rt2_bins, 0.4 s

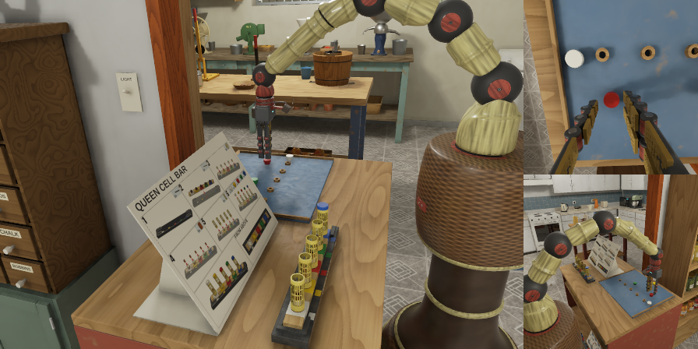R 679 -288 61, 0 0 -100, 35 94 0, 40. Base. Camera 750 1093 595, -3 -91 -42, -100 5 -4

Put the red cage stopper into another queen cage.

0 128 129 128 128 128 128 178 128 128 128
